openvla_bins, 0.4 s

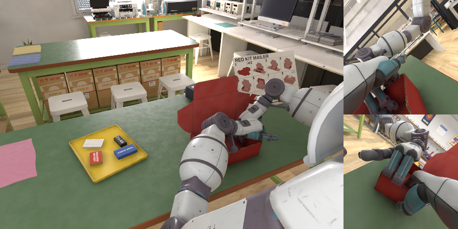R 331 106 1075, -9 85 52, -90 15 -40, 6, tips 21 46 152, 30 72 154, 5 71 154. L 355 113 1009, 39 55 74, -83 56 2, 0, tips 84 -118 99, 32 -62 89, 7 -63 92. Base. Camera 685, -1 -85 -53

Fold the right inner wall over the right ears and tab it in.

128 128 128 128 128 128 1 128 128 128 128 128 128 128 128 128 128 138 134 128 128 128 0 128 128 128 128 129 128 128 129 129 128 128 128
